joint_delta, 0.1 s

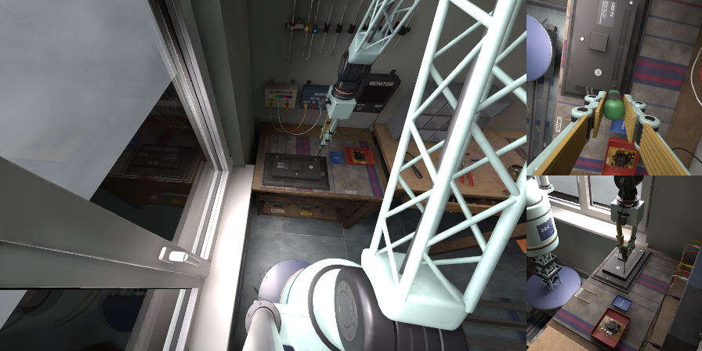R joints 3 38 116 0 26 -96, 714 -33 241, 0 0 -100, 100 6 0, 30. Torso joints 211. Camera 49 216 882, 54 5 -84, 9 -100 0

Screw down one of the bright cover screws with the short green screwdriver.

R499503500500497706470
